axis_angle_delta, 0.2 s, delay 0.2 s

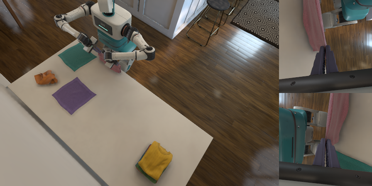R 272 50 930, -47 10 -88, 88 -1 -47, 4. L 271 260 931, -47 -11 -88, -88 1 47, 5. Base. Camera 944 901 2128, -42 -23 -88, -61 79 9

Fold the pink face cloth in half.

right position: 0.0 0.0 0.0; rotation: -0.18 0.98 0.01 0.1; gripper: 0.2
left position: 0.0 0.0 0.0; rotation: 0.16 0.93 -0.34 0.1; gripper: 0.3
base: 0.0 0.0 0.0
